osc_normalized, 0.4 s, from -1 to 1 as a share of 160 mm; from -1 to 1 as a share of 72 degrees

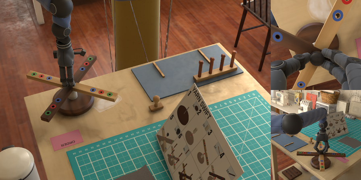R 805 -433 1038, 1 0 -100, 99 -13 1, 23, tips 0 -23 176, 15 23 177, -15 22 178. Base. Camera 2104 -316 2163, -72 9 -69, 15 99 -2

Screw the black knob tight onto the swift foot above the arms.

[0.001, 0.003, -0.006, -0.001, 0.003, -0.172, 0.61, 0.000, -0.108, 0.032, 0.000, 0.088, 0.021, 0.000, 0.095, 0.021, 0.000, 0.000, 0.000]
